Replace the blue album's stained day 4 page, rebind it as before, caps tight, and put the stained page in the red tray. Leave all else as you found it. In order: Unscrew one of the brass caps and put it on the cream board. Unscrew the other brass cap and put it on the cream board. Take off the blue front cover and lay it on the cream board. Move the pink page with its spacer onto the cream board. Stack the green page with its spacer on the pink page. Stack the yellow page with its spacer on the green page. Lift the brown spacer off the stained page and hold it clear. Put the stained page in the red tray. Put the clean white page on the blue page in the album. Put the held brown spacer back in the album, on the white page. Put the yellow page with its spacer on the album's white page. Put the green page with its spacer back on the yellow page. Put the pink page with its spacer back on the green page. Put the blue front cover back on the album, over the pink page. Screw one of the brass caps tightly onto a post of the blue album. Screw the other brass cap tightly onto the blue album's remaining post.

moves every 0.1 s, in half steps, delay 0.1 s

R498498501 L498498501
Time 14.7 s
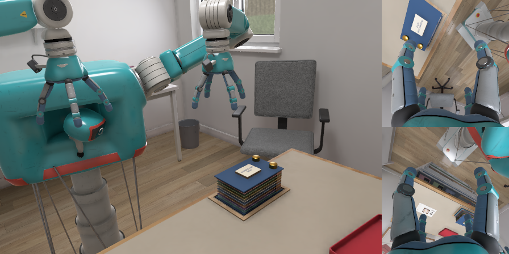C521 R432544402501600500592499540126t500427623i572500623m500572623r428500623e371501366 L516552435499600501409500459126t500573623i573500623m500427623r427500623e538512502

B500500501
B500500505
B500500512
B500500519
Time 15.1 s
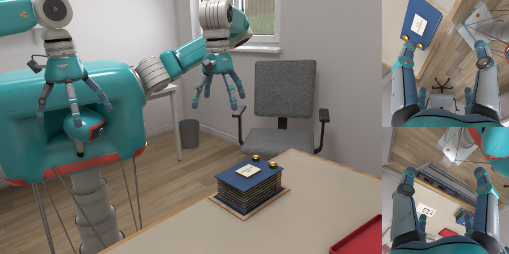C521 R432544402501600500591499541126t500427623i572500623m500572623r428500623e371501366 L516552436499600501409500459126t500573623i573500623m500427623r427500623e538512503

L500496504 B500501524
R500496504 L500496504 B500502529
B500503533
B500503538
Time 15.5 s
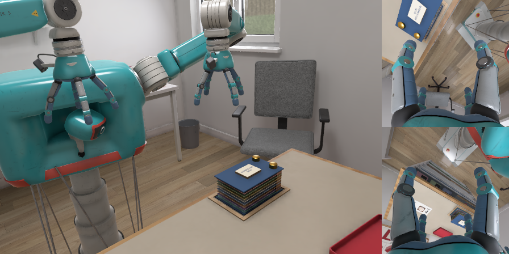C521 R436543404501600500588499547126t500427623i572500623m500572623r428500623e377501364 L517552445499600501412500452126t500573623i573500623m500427623r427500623e535512511

B500505543
L501498502 B500506548
R501498502 B500507551
B500509555
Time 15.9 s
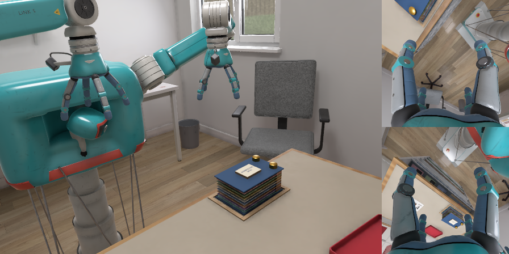C521 R443543409501600500581499559126t500427623i572500623m500572623r428500623e389501361 L518552460499600500419499441126t500573623i573500623m500427623r427500623e527512528

B500510559
B500512563
B500514565
R500498500 B500516568
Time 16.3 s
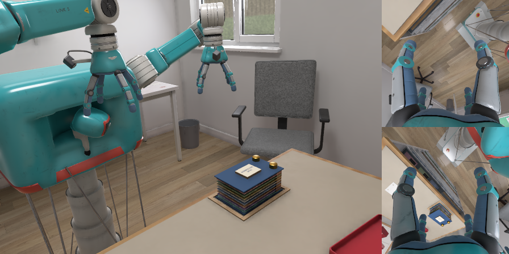C521 R452543417501600501568499573126t500427623i572500623m500572623r428500623e407501360 L516552481499600500432499427126t500573623i573500623m500427623r427500623e512512548

B500518570
L498498501 B501520574
R501498502 L499498503 B502522579
B503525578
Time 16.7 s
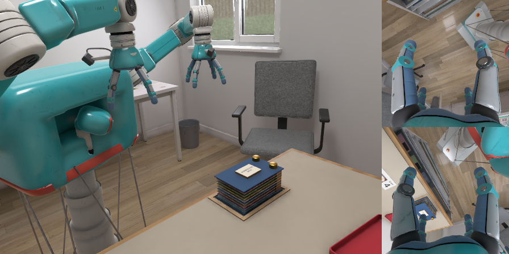C521 R461543428500600501550499586126t500427623i572500623m500572623r428500623e429501363 L508552505499600500450500413126t500573623i573500623m500427623r427500623e490512569

B503527577
B505529577
B505531576
B506533570
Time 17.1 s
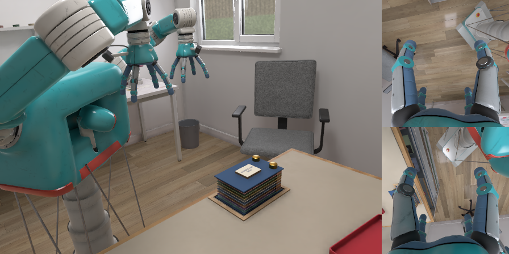C521 R467543444500600501525499597126t500427623i572500623m500572623r428500623e454501372 L493552530499600500475499403126t500573623i573500623m500427623r427500623e458512588

B505536567
B505538567
B504540563
B503542563
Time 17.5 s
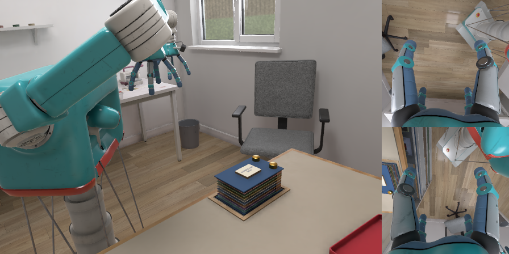C521 R472543460500600501500499600126t500427623i572500623m500572623r428500623e477501387 L474552550499600499501499400126t500573623i573500623m500427623r427500623e425512597

B503545561
B503547559
B503549556
B502551554
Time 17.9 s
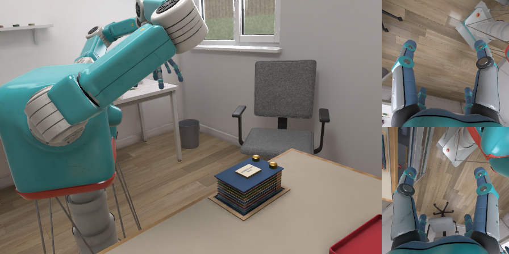C521 R472543475500600501476499597126t500427623i572500623m500572623r428500623e495501407 L453552563499600499525499403126t500573623i573500623m500427623r427500623e394512597

B501553552
L500498500 B501556548
B501558546
B500560542
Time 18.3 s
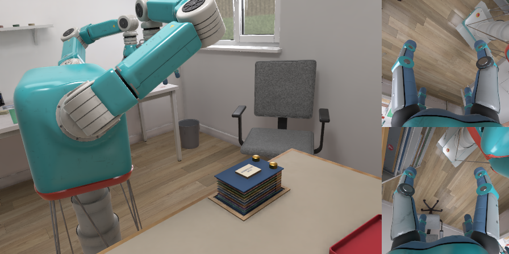C521 R470543489500600501456499590126t500427623i572500623m500572623r428500623e507501427 L433552570499600499545499411126t500573623i573500623m500427623r427500623e367512591

B500562538
B499564532
B498566529
B498567525
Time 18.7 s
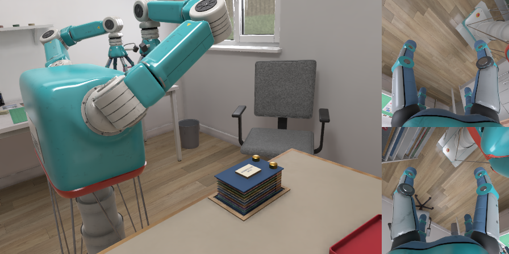C521 R467543499500600501441499581126t500427623i572500623m500572623r428500623e514501445 L416552573500600499559499420126t500573623i573500623m500427623r427500623e348512582

L500498500 B498569519
B498571514
B498572511
L499496498 B498572519
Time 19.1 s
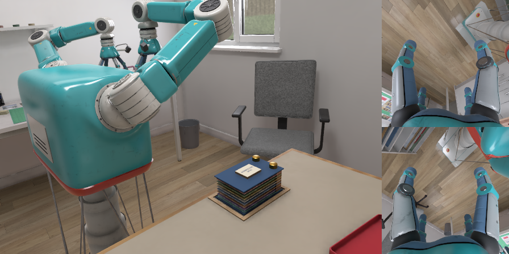C521 R465544504499600500435499576126t500427623i572500623m500572623r428500623e517501456 L409552574500600499565499424126t500573623i573500623m500427623r427500623e337512575

B498571531
L495496498 B499571538
B502572526
hold
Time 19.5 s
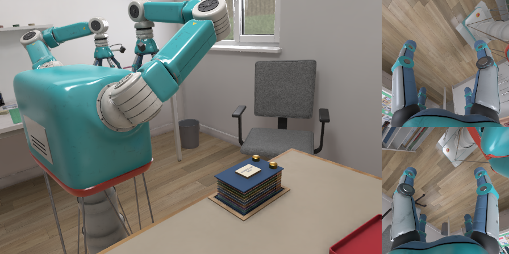C521 R461543506500600501430499572126t500427623i572500623m500572623r428500623e516501459 L401552572500600499570500428126t500573623i573500623m500427623r427500623e332512571

L503498501
hold
hold
hold
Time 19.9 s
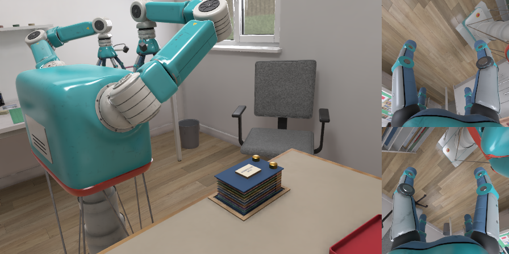C521 R464544504499600501434499575126t500427623i572500623m500572623r428500623e516501457 L407552573499600499566500425126t500573623i573500623m500427623r427500623e335512574

hold
hold
hold
hold
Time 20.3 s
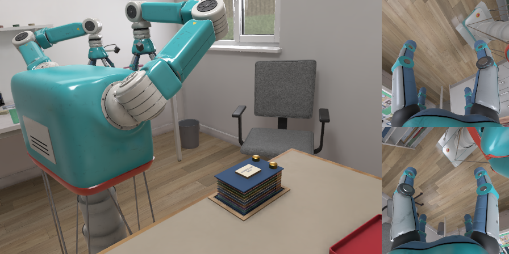C521 R459543508500600501428499569126t500427623i572500623m500572623r428500623e516501465 L397552573500600499572499431126t500573623i573500623m500427623r427500623e326512567

hold
B501498519
L496498500 B508497546
R490500503 L490498503 B517499541
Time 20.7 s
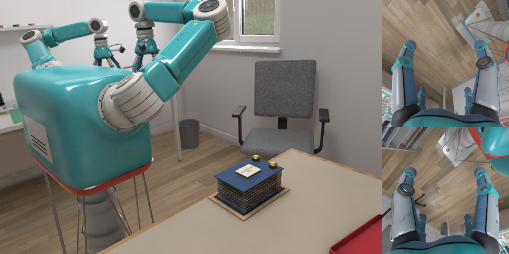C521 R460544507499600501429499571126t500427623i572500623m500572623r428500623e515501460 L398552572499600499571500430126t500573623i573500623m500427623r427500623e331512571

B527500539
B531498537
B534498554
R496496497 B535500565
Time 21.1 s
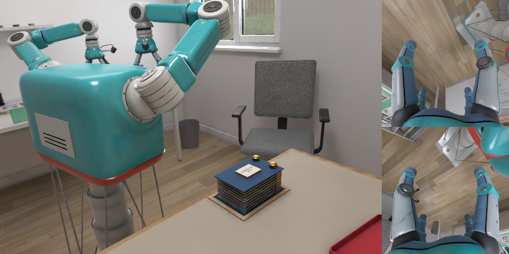C521 R460544522499600500420499560126t500427623i572500623m500572623r428500623e519501482 L389552578500600499580500440126t500573623i573500623m500427623r427500623e321512565

L496500502 B535502564
B534504561
L500498500 B530505551
B524507533
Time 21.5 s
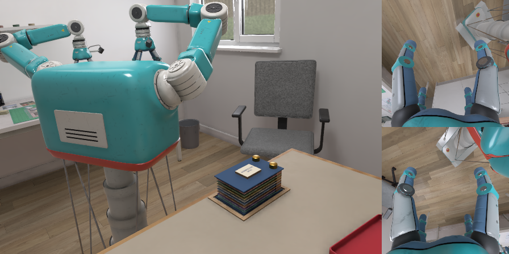C521 R454544542499600500409499541126t500427623i572500623m500572623r428500623e522501516 L373552580500600499592500460126t500573623i573500623m500427623r427500623e310512553

B517509512
R503498496 L504498498 B510511497
B507511492
B513511493
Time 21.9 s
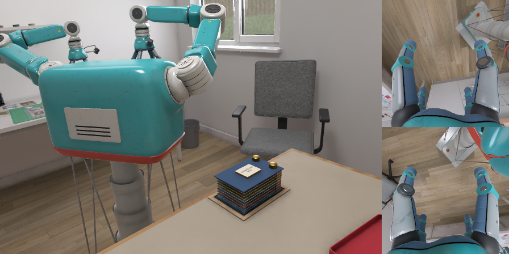C521 R454544549499600500406499535126t500427623i572500623m500572623r428500623e522501531 L370552582500600499594500466126t500573623i573500623m500427623r427500623e307512548

B519511494
R500500509 L500500509 B516510486
B508510480
B504509481
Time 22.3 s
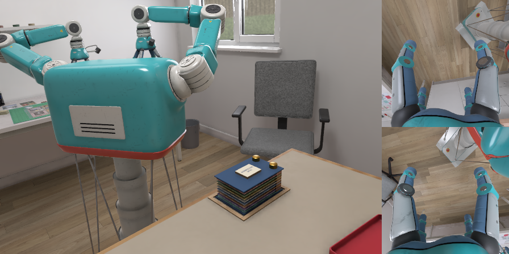C521 R455544555499600500406499535126t500427623i572500623m500572623r428500623e523501538 L371553589500600498594499466126t500573623i573500623m500427623r427500623e308512552

B505508488
B506507483
B507507474
B509507469
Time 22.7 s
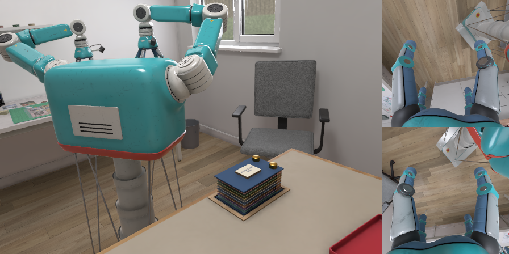C521 R457544554499600500408499538126t500427623i572500623m500572623r428500623e525501535 L375552591500600499593499462126t500573623i573500623m500427623r427500623e311512559

B510506463
L499498498 B512505455
B513504450
B514503442
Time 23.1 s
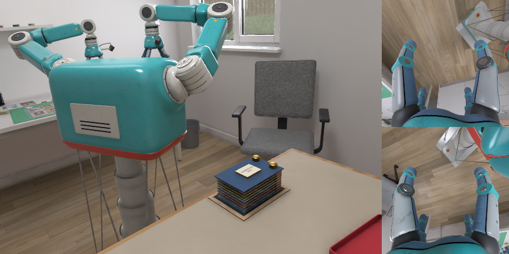C521 R464543555499600500411499546126t500427623i572500623m500572623r428500623e529501531 L385552599500600499589499454126t500573623i573500623m500427623r427500623e318512572

L501498502 B516501437
B517500436
R503498501 B518498431
R502498499 B518497427
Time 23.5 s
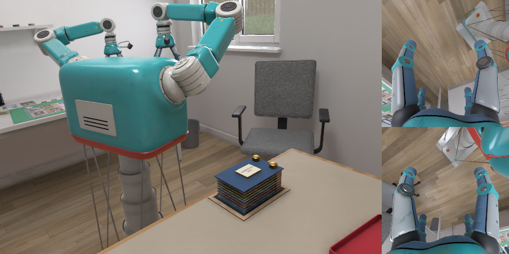C521 R476543556499600500420499560126t500427623i572500623m500572623r428500623e536501521 L406552612500600499580499440126t500573623i573500623m500427623r427500623e334512595

L502498499 B519495427
B520492428
B520491431
B521489436
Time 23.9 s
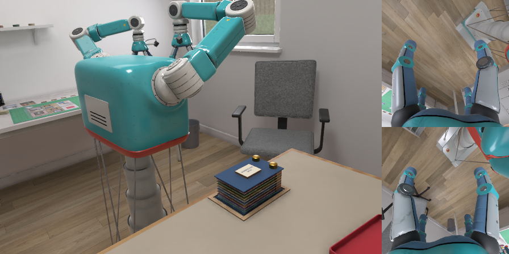C521 R494543551500600501437499578126t500427623i572500623m500572623r428500623e544501504 L440552623500600499563499423126t500573623i573500623m500427623r427500623e364512623

B522486440
B521484441
B521483439
B522480439
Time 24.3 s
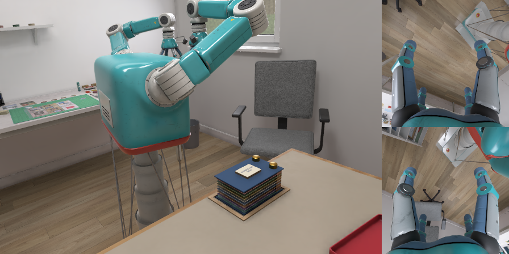C521 R511543544500600501458499591126t500427623i572500623m500572623r428500623e548501486 L476552627499600499543499409126t500573623i573500623m500427623r427500623e404512646

B523478438
B523476436
L499498498 B524474436
R499498498 B526471437
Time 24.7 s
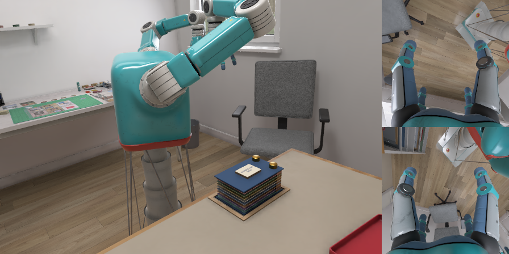C521 R527543533500600501482499598126t500427623i572500623m500572623r428500623e548501467 L513552622499600499519499402126t500573623i573500623m500427623r427500623e447512658

B527470437
B527468436
B526466438
B525464440
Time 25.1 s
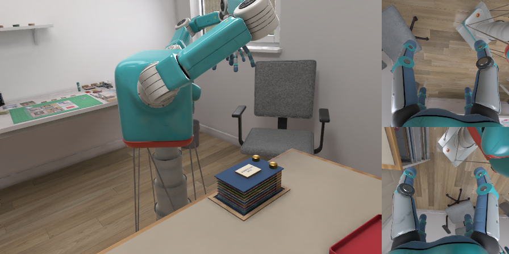C521 R540544518500600501507499600126t500427623i572500623m500572623r428500623e544501449 L549552607499600500494499400126t500573623i573500623m500427623r427500623e494512659

B524462442
B523460445
B523458448
B521456451
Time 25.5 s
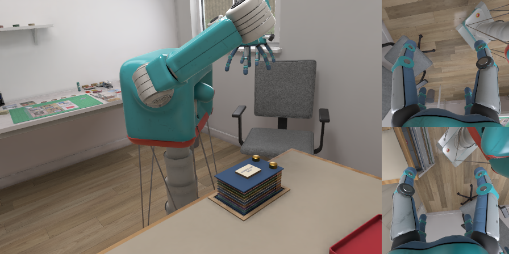C521 R550543501500600501530499595126t500427623i572500623m500572623r428500623e537501433 L579552586499600500471499404126t500573623i573500623m500427623r427500623e539512649

B520455452
B519453457
B518451461
B516450465
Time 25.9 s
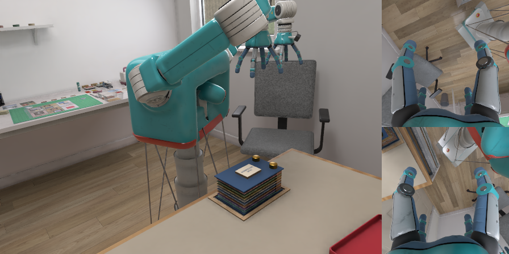C521 R555543485500600501548499588126t500427623i572500623m500572623r428500623e529501421 L601552563499600500452499412126t500573623i573500623m500427623r427500623e575512632

B514448469
L498498501 B512446474
B511445479
B509443483
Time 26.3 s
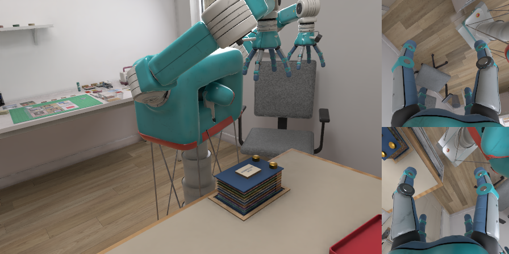C521 R557544473500600501561499579126t500427623i572500623m500572623r428500623e521501413 L615552542499600500439500421126t500573623i573500623m500427623r427500623e600512614

B507442488
B505441493
L497496504 B504440499
B502439504
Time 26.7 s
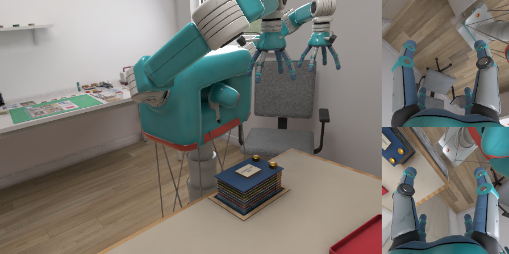C521 R558544464500600501569499573126t500427623i572500623m500572623r428500623e516501408 L622552528499600500432500427126t500573623i573500623m500427623r427500623e615512600

B500438509
B498437515
hold
hold
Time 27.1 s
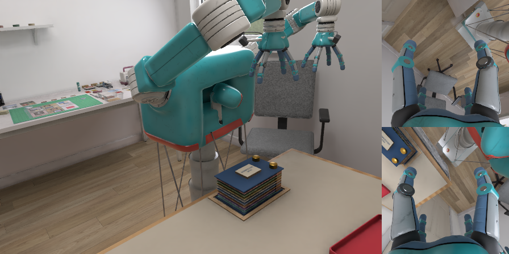C521 R560544463501600501568499573126t500427623i572500623m500572623r428500623e516501407 L623552527499600501432500427126t500573623i573500623m500427623r427500623e618512596

hold
hold
hold
hold
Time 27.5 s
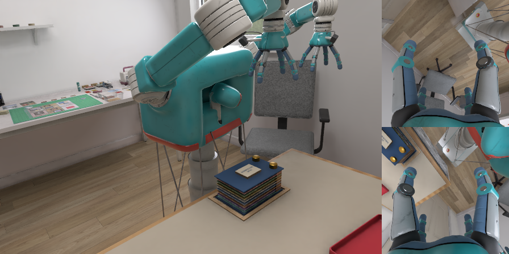C521 R559544463501600501568499573126t500427623i572500623m500572623r428500623e517501407 L623552527499600500432500427126t500573623i573500623m500427623r427500623e616512599

hold
hold
hold
hold
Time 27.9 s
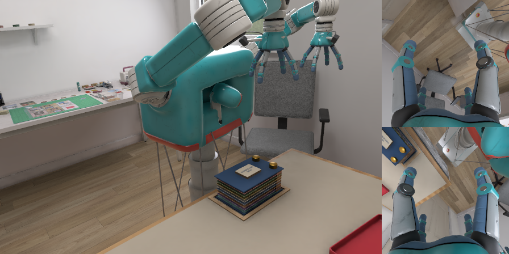C521 R560544464500600501568499573126t500427623i572500623m500572623r428500623e518501407 L623552528499600500432500426126t500573623i573500623m500427623r427500623e616512599

B502500494
B507500479
R505500496 B510500457
L503500492 B511499442
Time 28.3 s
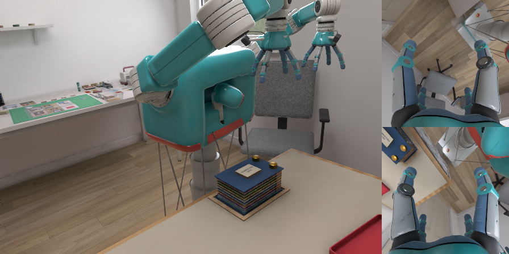C521 R561543461500600500570500571126t500427623i572500623m500572623r428500623e519501405 L626552523499600500430499429126t500573623i573500623m500427623r427500623e619512596

B512497454
B511495469
B507494485
hold
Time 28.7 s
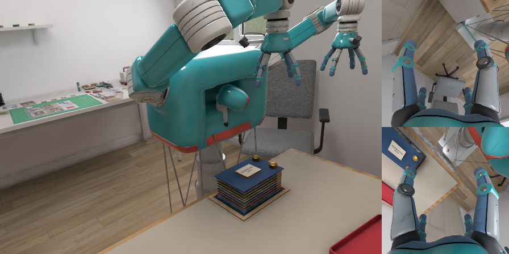C521 R558544449501600501580499560126t500427623i572500623m500572623r428500623e506501401 L632552501499600501420500439126t500573623i573500623m500427623r427500623e637512572

hold
hold
L500498500
hold
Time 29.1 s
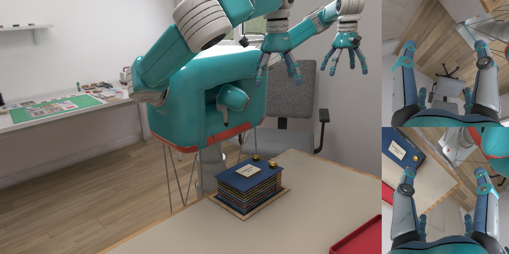C521 R558543449501600500580499560126t500427623i572500623m500572623r428500623e507501400 L631552501499600500421499439126t500573623i573500623m500427623r427500623e638512572

hold
hold
R490506489 L487500491500510500500t500492500i492500500m500508500r508500500 B500500500
R478516473 L474506477500524500500t500488500i488500500m500512500r512500500
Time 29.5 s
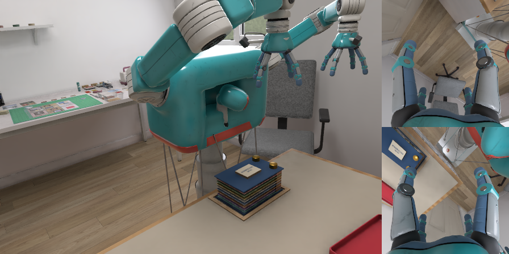C521 R558544449501600500580499560126t500427623i572500623m500572623r428500623e507501400 L631552501499600500420499440126t500572623i572500623m500428623r428500623e638512572

R461528450 L453512458500544500500t500489500i489500500m500511500r511500500
R448538434 L436518444500560500500t500491499i490500499m500511499r511500499
R442544426 L424522434500570500500t500494500i489500500m500511500r511500500
R439548423 L422522431498574501500t500495500i489500500m500511500r511500500e514474405
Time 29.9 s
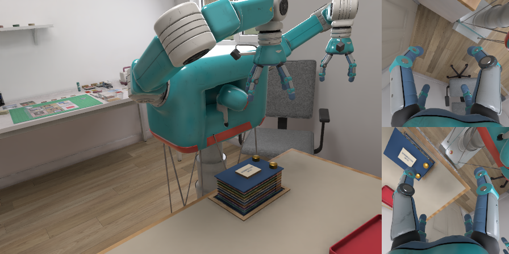C521 R548551437501600501580499560126t500427623i572500623m500572623r428500623e498506391 L620556491499600501404499473102t500558623i558500623m500443623r443500623e641509562

R439548423 L421522432498574501500t500495500i488500500m500512500r512500500e509476398
R440546425e409534462 L419522432497574499500t500494500i488500500m500512500r512500500e505482389
R440546425e406532470 L419524432497574499500t500492500i488500500m500512500r512500500e498490384
R439548423498500501500 L421522432500574500500t500491500i488500500m500512500r512500500e490496383
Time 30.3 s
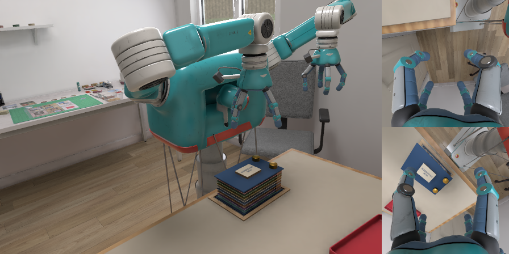C521 R535562421501600501580499560126t500427623i572500623m500572623r428500623e478515381 L602561476500600500405500530082t500552623i544500623m500456623r456500623e643504539

R439548423 L421522432500574500500t500491500i488500500m500512500r512500500e482504380
R439546423 L421522432500574500500t500492500i489500500m500511500r511500500e475508383
R440546426 L422522433498574501500t500488500i495500500m500505500r505500500e467514389
R445544431 L420524434498574501500t500488500i495500500m500504500r504500500e460522393
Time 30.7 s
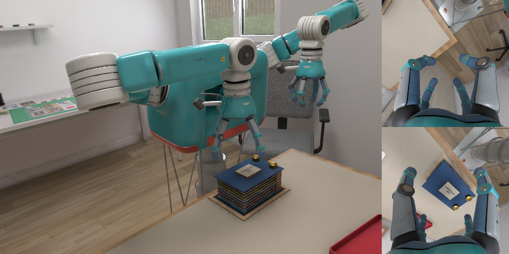C521 R521574404500600500580499560126t500427623i572500623m500572623r428500623e457523378 L585567461500600501436499577058t500541623i531500623m500469623r469500623e638504513

R457532447 L422524433500572500500i499500500m500501500r501500500e451524397
R470520465 L421522432500574500500t500492497i485500495m500515495r515500495e444526402
R486508485 L422522433497574499500t500497500i499500500m500501500r501500500
L422522435497574499500t500493498i490500497m500510497r510500497
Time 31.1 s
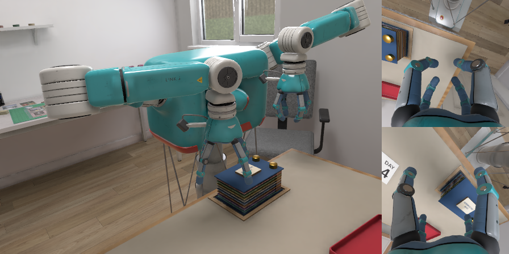C521 R513580393500600500580500560126t500427623i572500623m500572623r428500623e443527379 L567572446500600501487499599038t500528622i523500622m500477622r477500622e627509490

L422522433500576500500t500500501i505500502m500495502r495500502
L422522433500574500500i505500501
L423522437499572498500m500494502r494500502
L430520442497566499500
